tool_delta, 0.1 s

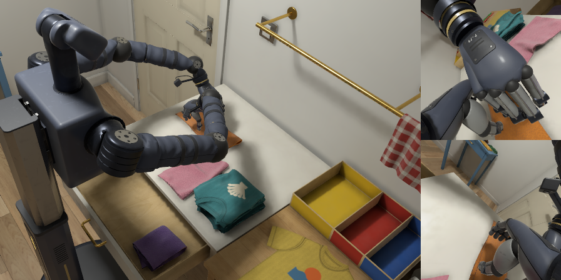R -4 1219 1379, 8 99 6, -64 0 77, 62, tips 15 8 125, 21 85 125, 4 85 125, -12 86 122, -28 88 109. L 62 1220 1433, 7 100 6, -64 0 77, 63, tips 15 -8 124, 21 -86 126, 4 -85 125, -13 -86 122, -27 -88 109. Base. Camera 2095, 4 69 72, 100 -6 0

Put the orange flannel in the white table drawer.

R502500498500500500499t500500500i500500500m500500500r500500500l500500500 L502500498500500500499t500500500i500500500m500500500r500501499 B532500500
